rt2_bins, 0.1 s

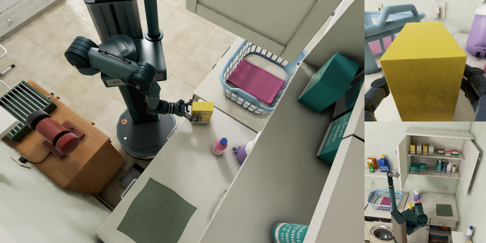R 276 324 99, 18 97 -14, 98 -19 0, 74, tips 0 -45 122, 10 43 123, -10 43 123. Camera 719 123 1011, -40 11 -91, 17 98 4

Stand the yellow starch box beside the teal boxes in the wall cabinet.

0 128 128 128 128 128 128 83 128 129 128 128 126 128 128 126 128
